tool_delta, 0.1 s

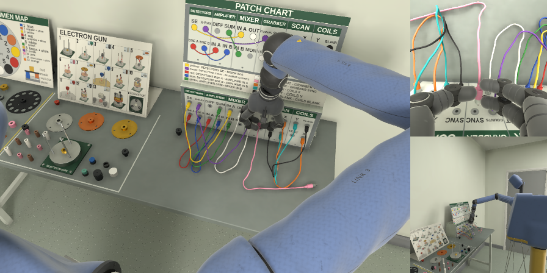R 186 844 783, -2 98 17, -96 -6 27, 5, tips 0 -14 159, 15 11 160, -15 14 161. Base. Camera 1843, 0 75 66, 100 0 0

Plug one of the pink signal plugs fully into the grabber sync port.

R480497517500499500495t500504497i500496498m500495497 B500500500
